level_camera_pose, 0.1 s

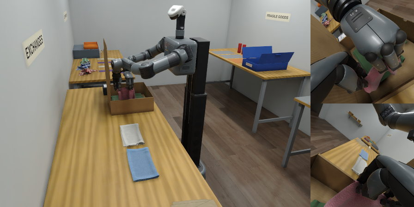R -184 664 1778, 6 96 -26, 24 -26 -93, 5, tips 16 31 124, 24 51 125, 6 53 128, -13 49 122. L -274 664 1752, 8 96 -25, 26 -26 -93, 0, tips 16 -36 124, 24 -55 126, 6 -52 125, -13 -47 121. Base. Camera 860, 1 41 91, 100 -1 0
R454666695506596474524474407005t500500500i500500500m500500500r500500500 L432666688508596475526474407000t500500500i500500500m500500500r500500500 B500500500

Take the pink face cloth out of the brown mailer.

R454666695507596474524473407000t506537483i498478489m500483491r501495497 L431666688508596475526473407000t505463481i498524488m500511494
